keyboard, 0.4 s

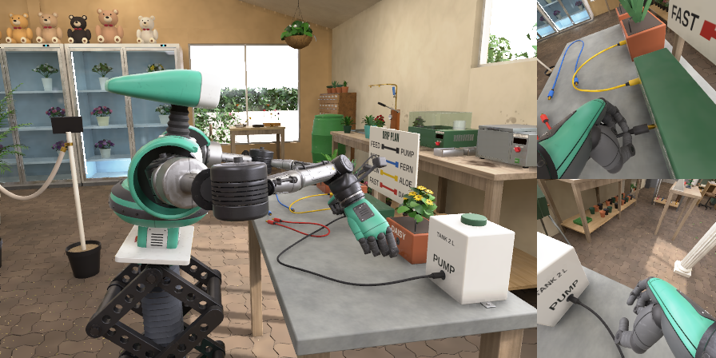R 267 352 821, 38 88 27, 24 18 -95, 13, tips 17 27 107, 17 67 108, 6 43 75, -10 40 66, -21 39 60. L 296 444 1345, 33 94 -5, 34 -17 -93, 0, tips 18 -37 107, 19 -52 108, 7 -45 63, -10 -43 55, -22 -42 51. Base. Camera 1324, 0 21 98, 100 2 0

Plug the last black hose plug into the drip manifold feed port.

L> d10 r1 thumb 0 -3 -3 index 0 3 -3
